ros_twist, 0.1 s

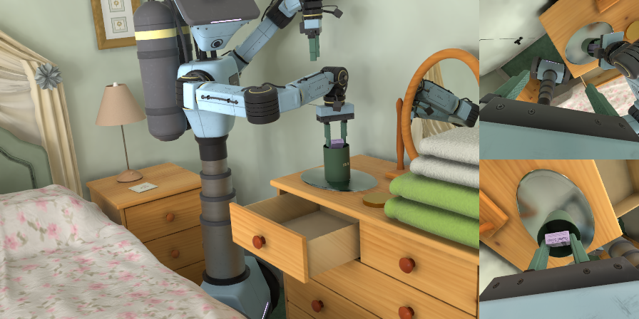R 474 -191 275, -1 0 -100, -93 -37 1, 39. L 405 -30 539, 0 0 -100, 0 -100 0, 110. Camera 584 -1906 720, -24 93 -27, 97 22 -9

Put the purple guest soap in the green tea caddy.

right_twist: {linear: {x: 0.002, y: -0.001, z: -0.141}, angular: {x: 0.00, y: 0.00, z: 0.00}}
right_gripper: {position: 0.030}
left_twist: {linear: {x: 0.000, y: 0.000, z: 0.000}, angular: {x: 0.00, y: 0.00, z: 0.00}}
left_gripper: {position: 0.110}
